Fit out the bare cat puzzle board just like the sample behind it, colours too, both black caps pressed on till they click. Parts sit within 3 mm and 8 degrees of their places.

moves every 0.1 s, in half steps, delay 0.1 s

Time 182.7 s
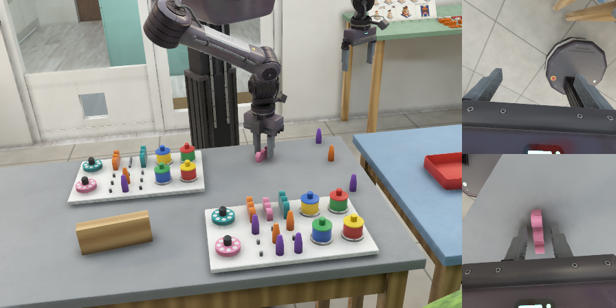C528 R519669559500600500580500440035e462562529 L604631639500600500418500443110e612521701

R497500501500500500466
hold
hold
hold
hold
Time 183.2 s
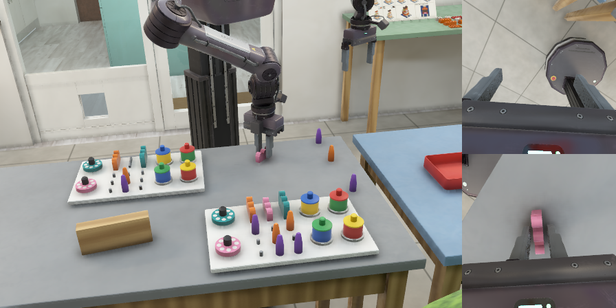C528 R519669559500600500580500440018e462562529 L604631639500600500418500443110e612521701

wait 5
R496500500
hold
hold
hold
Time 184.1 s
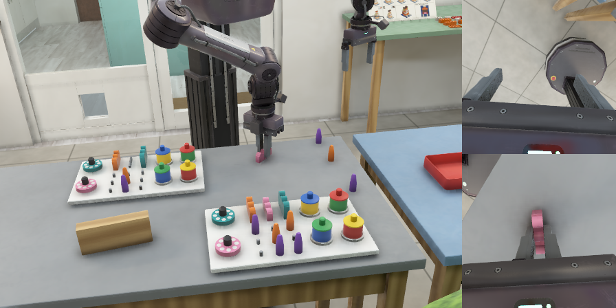C528 R519669559500600500580500440013e461562529 L604631639500600500418500443110e612521701

R496474500500496500500
R490444501500494500500e488466488
R471426499500490500500e467452485
R444422497500484500500e440450487
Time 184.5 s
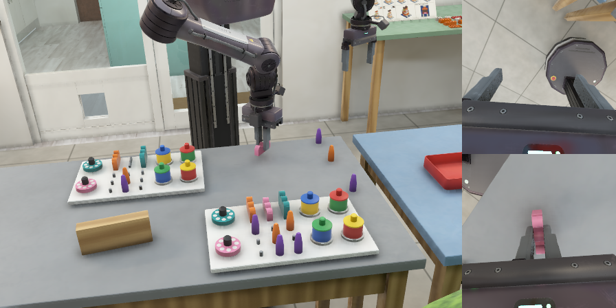C528 R517661559500600500582500442013e460558528 L604631639500600500418500443110e612521701

R419436496500482500500e413458494
R401458494500480500500e399462505
R393476492500478500500
R390486492500476500500
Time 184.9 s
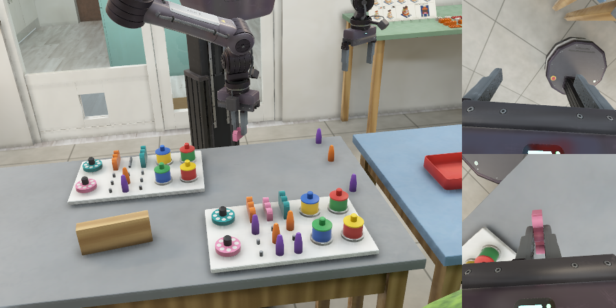C528 R499649557501600500589499455013e442548527 L604631639500600500418500443110e612521701

R389494494502476501500
R389498494500476500500
R389500494500476500500
R389500494499476502500
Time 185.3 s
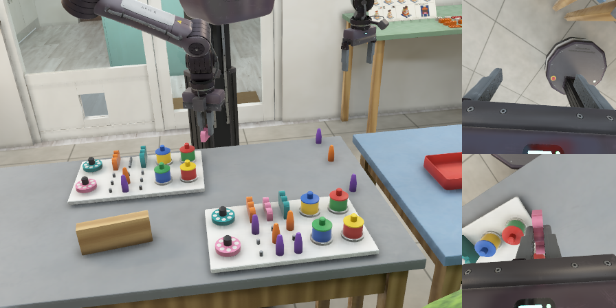C528 R475648556501600500596500472013e414544538 L604631639500600500418500443110e612521701

R389500494499476502500
R389500494500476500500
R390500492500476500500e427480629
R390502492500476500500e445482623
